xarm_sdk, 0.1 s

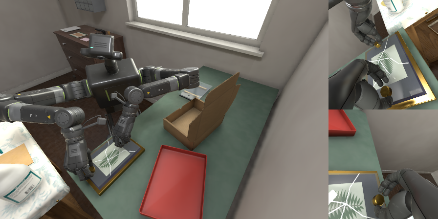R 571 -199 34, 0 0 -100, 98 -19 0, 27, tips 14 26 124, 24 68 125, 6 68 125, -10 41 63, -22 39 58. L 484 -46 32, 0 1 -100, -62 78 1, 28, tips 16 -25 124, 24 -68 125, 6 -68 125, -10 -41 62, -21 -40 56. Base. Camera 936 -30 605, -68 28 -68, 39 92 -1
right.set_servo_cartesian([570.7, -199.5, 34.0, 179.8, 0.0, 79.1])
right.set_gripper_position(242)
right.move_thumb(14.5, 25.6, 123.8)
right.move_index(23.8, 67.9, 124.8)
right.move_middle(6.5, 67.9, 125.1)
right.move_ring(-10.3, 41.0, 62.6)
right.move_little(-21.5, 39.4, 58.0)
left.set_servo_cartesian([484.2, -45.7, 32.2, 179.6, 0.2, -141.3])
left.set_gripper_position(246)
left.move_thumb(15.6, -25.0, 124.1)
left.move_index(24.0, -67.9, 125.2)
left.move_middle(6.4, -67.7, 125.1)
left.move_ring(-9.7, -41.1, 62.0)
left.move_little(-21.3, -39.7, 56.4)
base.move(0.0, 0.0, 0.0)

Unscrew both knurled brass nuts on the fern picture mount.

right.set_servo_cartesian([571.0, -199.4, 33.7, 179.9, 0.0, 53.1])
right.set_gripper_position(235)
right.move_thumb(15.5, 25.6, 123.8)
right.move_index(23.8, 68.3, 124.8)
right.move_middle(6.5, 67.9, 125.0)
right.move_ring(-10.3, 41.0, 63.8)
right.move_little(-21.0, 39.6, 58.3)
left.set_servo_cartesian([485.3, -46.3, 32.0, 179.8, -0.3, -166.8])
left.set_gripper_position(241)
left.move_thumb(14.8, -26.1, 124.0)
left.move_index(24.0, -68.0, 125.2)
left.move_middle(6.4, -67.5, 125.1)
left.move_ring(-9.7, -41.1, 64.0)
left.move_little(-20.8, -39.5, 57.7)
base.move(0.0, 0.1, 0.0)
